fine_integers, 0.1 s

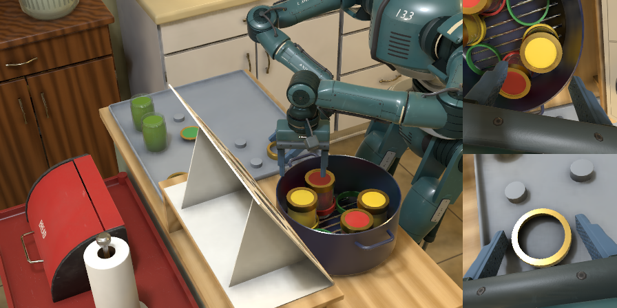R 425 -17 21, 77 -9 -63, -11 -99 1, 87. L 516 276 185, 0 1 -100, 87 -50 0, 78. Base. Camera 1102 1337 1141, -29 -74 -60, -91 40 -5
42475,-1673,2102,27780,-1407,13276,8693,51622,27617,18474,-27144,-15729,-42,7836,0,0,0

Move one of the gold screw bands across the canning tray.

42475,-1671,3535,27776,-1403,13272,8693,51625,27623,18465,-27142,-15731,-42,7836,1,-24,-1
